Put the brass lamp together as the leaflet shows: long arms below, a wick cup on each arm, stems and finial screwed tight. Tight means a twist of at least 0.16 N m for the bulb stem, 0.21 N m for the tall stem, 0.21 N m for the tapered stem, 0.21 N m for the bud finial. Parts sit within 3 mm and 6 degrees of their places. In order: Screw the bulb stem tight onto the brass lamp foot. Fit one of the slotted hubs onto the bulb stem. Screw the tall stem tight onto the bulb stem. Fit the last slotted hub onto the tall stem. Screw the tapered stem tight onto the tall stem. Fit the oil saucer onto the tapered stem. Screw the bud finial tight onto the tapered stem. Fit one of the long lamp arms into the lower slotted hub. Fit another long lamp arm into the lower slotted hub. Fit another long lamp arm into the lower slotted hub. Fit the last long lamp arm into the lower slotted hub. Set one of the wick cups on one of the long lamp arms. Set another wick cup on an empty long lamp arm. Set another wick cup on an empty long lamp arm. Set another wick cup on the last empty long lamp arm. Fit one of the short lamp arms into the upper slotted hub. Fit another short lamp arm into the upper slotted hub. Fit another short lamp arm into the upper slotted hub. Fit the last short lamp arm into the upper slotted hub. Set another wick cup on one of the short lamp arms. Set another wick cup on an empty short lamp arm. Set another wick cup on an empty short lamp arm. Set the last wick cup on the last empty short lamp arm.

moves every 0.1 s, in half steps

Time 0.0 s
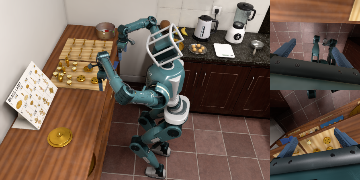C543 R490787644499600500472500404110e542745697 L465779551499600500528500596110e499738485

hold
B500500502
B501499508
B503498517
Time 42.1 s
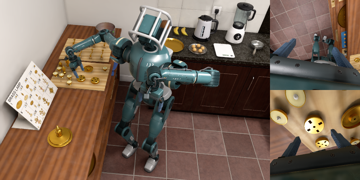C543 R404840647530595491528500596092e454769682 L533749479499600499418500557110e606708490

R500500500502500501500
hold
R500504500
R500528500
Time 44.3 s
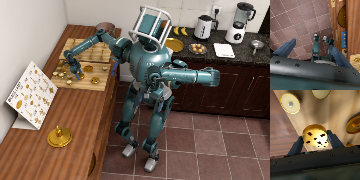C543 R405838637530595503492500600070e447767678 L533749479499600499418500557110e606707490

R498432391498392499500e416466448
R493442384498390499500e408464432
R488450380500390500500e407462415
R485458375500390500500e411458403
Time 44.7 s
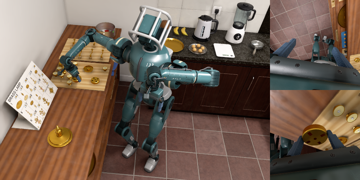C543 R403825613519595524421500562070e428759664 L533749479499600499418500557110e606707490

R484466372498392499500
R482472368498394499500
R479478366500394500500
R479484363500396500500e458460379
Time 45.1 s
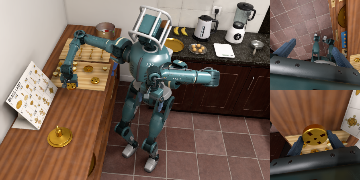C543 R399819585496595531401500486070e413750640 L533749479499600499418500557110e606707490

R482486360498400499500e471464382
R481488357497404500500e482472391
R483494358497406500500e491482396
R483496358497408500500e499490399
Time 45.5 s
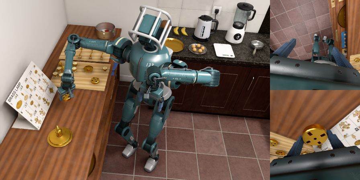C543 R395817554477595521436501423070e409744615 L533749479499600499418500557110e606707490

R484496357497410500500e505496404
R487496356497414500500e511498406
R488496358497418500500e517500408
R489496360499422502500
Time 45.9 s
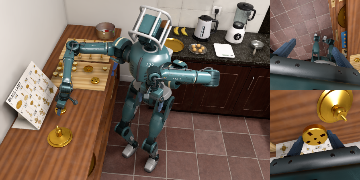C543 R393818523470595502496501400070e411744594 L533749479499600499418500557110e606707490

R490496372499432502500
R492504404497452500500
R494512444497472500500
R493510477
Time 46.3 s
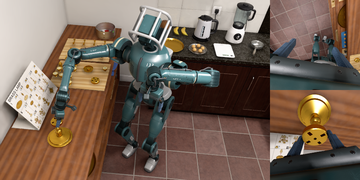C543 R392819502471595491533501406070e416748580 L533749479499600499418500557110e606707490

R495500493499498502500
hold
hold
hold
hold
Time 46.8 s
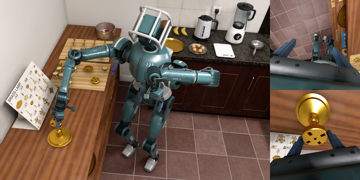C543 R391820501471595490534501406070e416748579 L533749479499600499418500557110e606708490

R499496502
hold
R499496502
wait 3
R501506498499500502500
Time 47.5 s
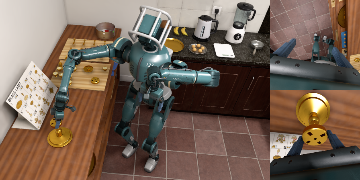C543 R391820501471595490534501406070e416748579 L533749479499600499418500557110e606708490

R503514500
R503516500
R500512500
R500510500
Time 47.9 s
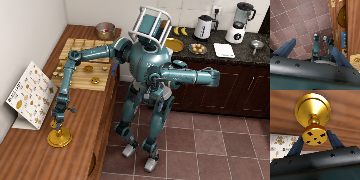C543 R391823501470595490534500406070e416750579 L533749479499600499418500557110e606708490

R502510501
R502506501
hold
R500498500
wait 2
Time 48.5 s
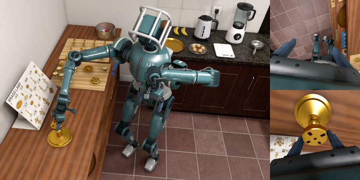C543 R391825501470595490534500406070e416751578 L533749479499600499418500557110e606708490

hold
hold
R503498500
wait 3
R500512500
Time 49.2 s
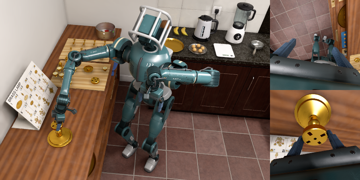C543 R391825501470595490534500406070e416751578 L533749479499600499418500557110e606708490

R500528500
R500530500
R500520500
R502510501
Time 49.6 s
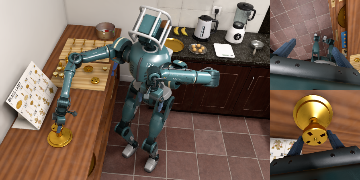C543 R391831501470595490534501406070e417754577 L533749479499600499418500557110e606708490

R500504500500500500515
hold
L500500500
hold
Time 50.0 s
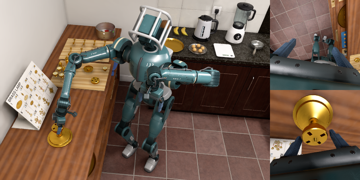C543 R391832501470595490534500406085e417754577 L533749479499600499418500557110e606708490

R502496501
R499476507500502500500
R493454518500510500500
R479442555500536497500
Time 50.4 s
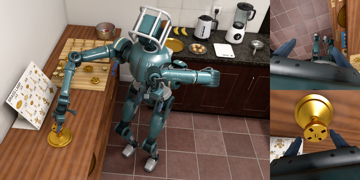C543 R391827503470595491531500405085e416751579 L533749479499600499418500557110e606708490

R468444597501562496500
R463452627501582493500
R467462637502592491500e478474588
R474470641499598492500e483478592
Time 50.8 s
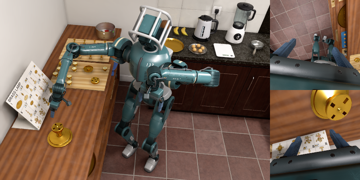C543 R385817523472596504485499401085e410745596 L533749479499600499418500557110e606707490

R480476643496604492500
R486482645496608492500
R489486645496612492500
R494490641494614495500
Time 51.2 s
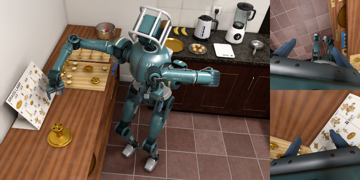C543 R381812558489598517415500448085e409744619 L533749479499600500418500557110e606708490

R497492641493614497469
R499496642491612498500
R500500641493608499500
R500502638493604502500
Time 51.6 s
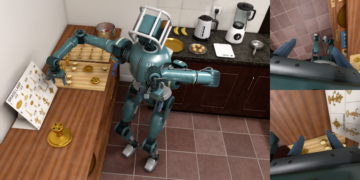C543 R380811588504599513404500528063e416751646 L533749479499600500418500557110e606708490

R498500637495598503500
R495500637496590505500e573550594
R494502639496584505500e574552580
R494502636496576505500e573544566
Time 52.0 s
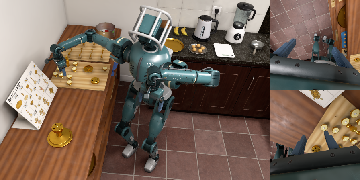C543 R380811618506600504444501583054e431761667 L533749479499600499418500557110e606708490

R491500639499570504500e570538553
R488500639501562506500e562516544
R484500638501556506500e551500536
R480500640502550504500e537498524
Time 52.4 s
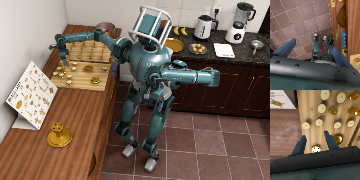C543 R378811648504600500489501599054e445766677 L533749479499600499418500557110e606708490

R476502639502544504500e524500514
R471512638502538504500e511498506
R468522633502532504500e493494497
R465544621502526504500e477496487
